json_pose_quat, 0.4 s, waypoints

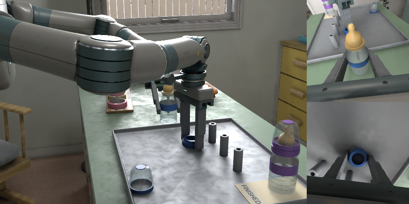R 615 -357 20, 0 0 -100, -20 98 0, 59. L 609 -164 51, -13 -86 -50, -99 15 0, 56. Base. Camera 260 -1221 442, 26 91 -31, 96 -28 -2
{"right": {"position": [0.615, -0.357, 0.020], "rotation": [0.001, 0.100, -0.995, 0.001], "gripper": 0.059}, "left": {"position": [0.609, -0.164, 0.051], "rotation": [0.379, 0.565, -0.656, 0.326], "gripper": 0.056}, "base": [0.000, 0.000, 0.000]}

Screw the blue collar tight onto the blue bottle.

{"right": {"position": [0.615, -0.355, 0.028], "rotation": [-0.002, 0.104, -0.995, 0.000], "gripper": 0.047}, "left": {"gripper": 0.050}}
